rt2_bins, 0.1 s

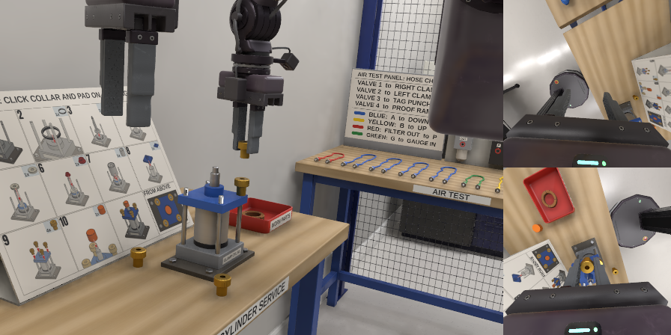R 465 -132 195, 0 0 -100, -96 27 0, 23. L 378 276 292, 0 0 -100, 88 -48 0, 62. Base. Camera 26 678 358, 45 -87 -21, -88 -48 8

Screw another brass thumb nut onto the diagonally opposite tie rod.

0 135 143 132 128 128 164 255 128 128 128 128 128 128 112 128 128 128
